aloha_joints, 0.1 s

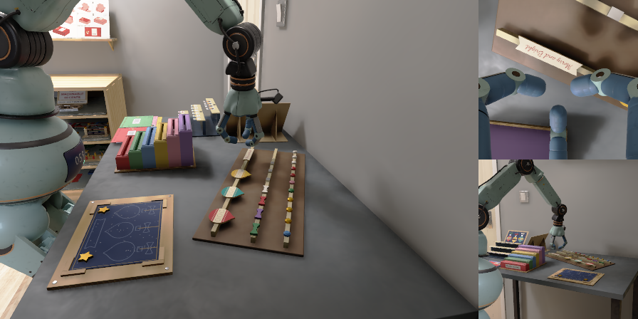R joints 18 36 94 17 43 91, 505 -128 64, 5 14 -99, -50 -85 -15, 28, tips 0 -22 133, 19 11 133, -19 11 132. Torso joints 257. Base. Camera 349 -848 336, 18 90 -40, 98 -19 2
[0.306, 0.620, 1.642, 0.290, 0.744, 1.581, 0.20, 0.000, -0.022, 0.133, 0.019, 0.011, 0.133, -0.019, 0.011, 0.132, 0.257, 0.000, 0.000, 0.000]

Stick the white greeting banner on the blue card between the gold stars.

[0.263, 0.650, 1.583, 0.293, 0.765, 1.522, 0.19, 0.000, -0.022, 0.133, 0.019, 0.011, 0.133, -0.019, 0.011, 0.132, 0.257, 0.000, 0.000, 0.000]
